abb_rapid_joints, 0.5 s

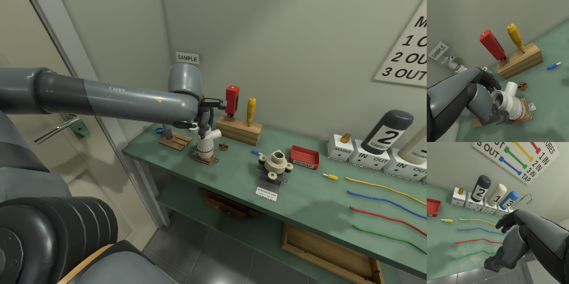R joints 94 100 -67 120 -97 89 -110, 480 -266 233, 0 0 -100, 87 -49 0, 74, tips 17 1 123, 28 92 125, 6 92 124, -13 40 67. L joints 116 104 -116 140 65 -66 81, 507 288 142, -2 0 -100, -95 -30 2, 51, tips 17 -13 123, 27 -80 124, 6 -80 125, -13 -40 66. Torso joints 522. Base. Camera 123 41 485, 66 36 -66, 49 -87 0
T_ROB_R: MoveAbsJ [93.7,100.0,-67.5,119.8,-97.4,88.7,-109.8], vmax, fine, tool0;
T_ROB_R: g_MoveTo 73.8;
T_ROB_R: Set_thumb [16.5,1.4,123.2];
T_ROB_R: Set_index [27.7,91.8,124.6];
T_ROB_R: Set_middle [5.6,91.6,124.4];
T_ROB_R: Set_ring [-13.1,40.3,66.6];
T_ROB_L: MoveAbsJ [115.8,104.2,-116.1,139.8,64.5,-65.8,80.6], vmax, fine, tool0;
T_ROB_L: g_MoveTo 50.7;
T_ROB_L: Set_thumb [17.0,-12.9,123.2];
T_ROB_L: Set_index [26.6,-79.9,124.4];
T_ROB_L: Set_middle [5.6,-80.1,124.8];
T_ROB_L: Set_ring [-13.1,-40.5,66.3];
Set_torso [522.1];
Set_base [0.0,0.0,0.0];

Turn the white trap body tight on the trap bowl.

T_ROB_R: MoveAbsJ [93.8,100.0,-67.4,119.9,-97.4,88.8,-109.8], vmax, fine, tool0;
T_ROB_R: g_MoveTo 73.7;
T_ROB_R: Set_thumb [16.7,1.5,123.2];
T_ROB_R: Set_index [27.9,92.0,124.6];
T_ROB_R: Set_middle [5.6,91.0,124.4];
T_ROB_R: Set_ring [-13.2,40.2,66.1];
T_ROB_L: MoveAbsJ [119.6,83.1,-115.6,130.4,81.3,-94.6,133.1], vmax, fine, tool0;
T_ROB_L: Set_thumb [17.1,-13.1,123.2];
T_ROB_L: Set_index [26.7,-79.8,124.4];
T_ROB_L: Set_ring [-13.3,-40.2,66.2];
